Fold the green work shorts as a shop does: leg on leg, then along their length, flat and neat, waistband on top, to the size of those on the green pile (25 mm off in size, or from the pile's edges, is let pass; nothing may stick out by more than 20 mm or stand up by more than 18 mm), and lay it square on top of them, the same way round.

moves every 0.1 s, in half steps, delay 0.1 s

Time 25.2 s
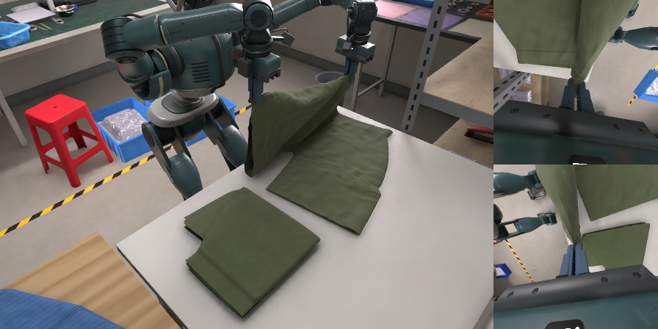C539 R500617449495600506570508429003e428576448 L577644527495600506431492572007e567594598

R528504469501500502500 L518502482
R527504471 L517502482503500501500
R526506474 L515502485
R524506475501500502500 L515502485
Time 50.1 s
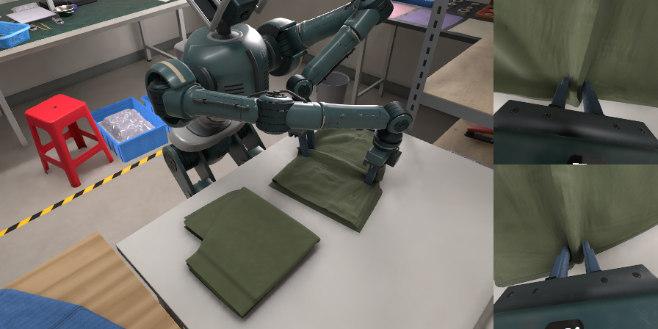C539 R580681445491599507564500577026e511617434 L541681478518597486436500423026e583583516

hold
R500508500500500500495 L500504500500500500497
hold
R499508498500500500495 L500506500501500502495
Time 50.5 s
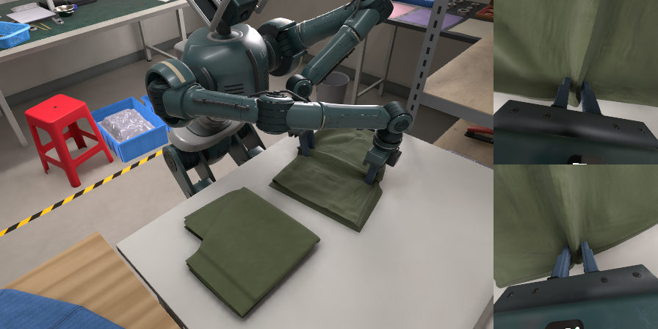C539 R580681446491599507564500577022e511617434 L541681477518597485436500423021e583583516

hold
R499508498500500500495 L501506502500500500495
hold
R499508498501500502496 L501506502500500500494
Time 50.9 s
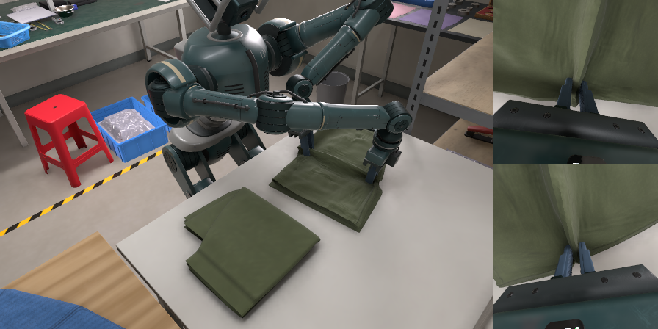C539 R580681446491599508564500577014e511617434 L541681477518597485436500423015e583583516

hold
R500508500500500500497
hold
R499508498500500500497 L503506501501500502493
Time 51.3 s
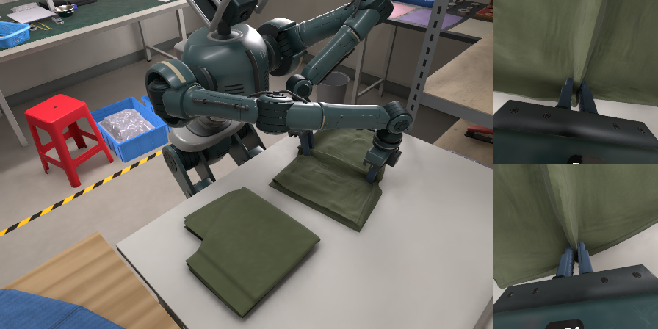C539 R580681446491599508564499577010e511617434 L541681477518597485436500423013e583583516

hold
hold
L501506502
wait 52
R499498498499500503500 L502498504504498498500
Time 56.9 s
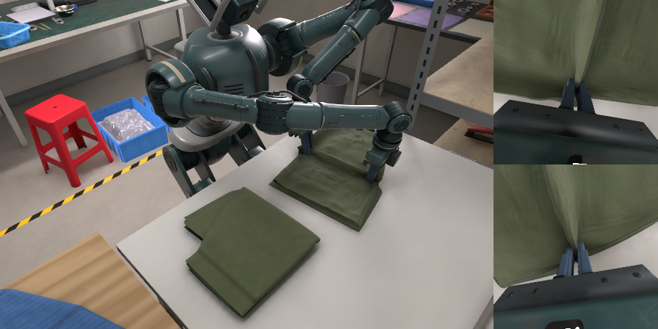C539 R580681446491599508564499577009e511617434 L541681477517597485436499423007e584583516

R498488496 L502490504504498500500
R499480498 L501482502
R501476497 L501476502
R502472499 L499474503
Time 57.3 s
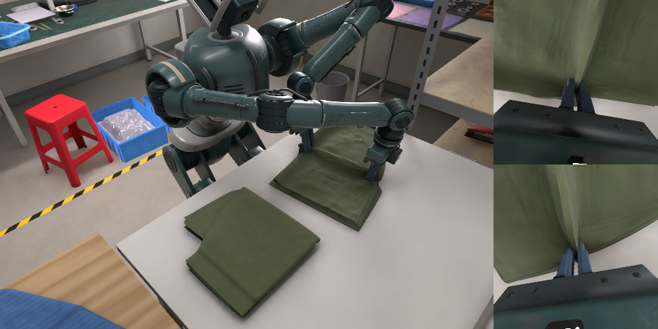C539 R580678445490599508564501577008e511616434 L541678478517598486437500423007e584582518

R502470499 L500472500
R500468500 L500470500
R500468500 L499468498
R500468500 L499466498
